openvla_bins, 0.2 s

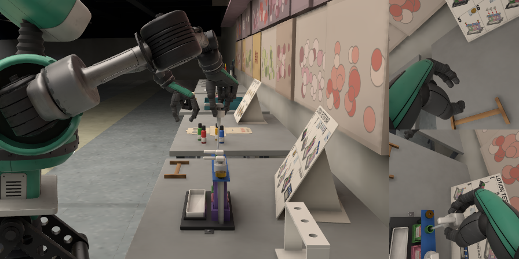R 69 -54 1269, 1 99 17, 54 -15 83, 25, tips 15 28 124, 24 67 125, 6 69 125, -10 43 56, -22 42 51. L -37 -42 1577, 1 98 17, -100 3 -10, 34, tips 15 -22 124, 23 -71 125, 6 -71 125, -10 -41 66, -22 -40 59. Base. Camera 1297, -1 -98 -17

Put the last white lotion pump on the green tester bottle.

128 140 130 129 131 127 28 128 128 128 128 128 128 128 128 128 128 128 128 128 128 128 128 128 128 128 128 128 91 128 128 128 128 128 128 128 128 128 128 128 128 128 128 128 128 128 128
